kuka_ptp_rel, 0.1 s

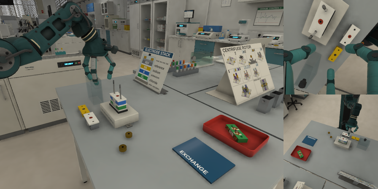R joints -34 20 100 -19 -83 -154, 477 226 175, 0 0 -100, -100 -7 0, 71, tips 0 -44 152, 37 22 152, -38 22 153. Torso joints 834. Base. Camera 328 -419 385, 44 80 -41, 88 -48 0

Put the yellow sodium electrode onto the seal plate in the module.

PTP_REL {A1 -2.96, A2 -1.19, A3 -0.62, A4 -1.73, A5 0.67, A6 3.18}
GRIP(71.3)
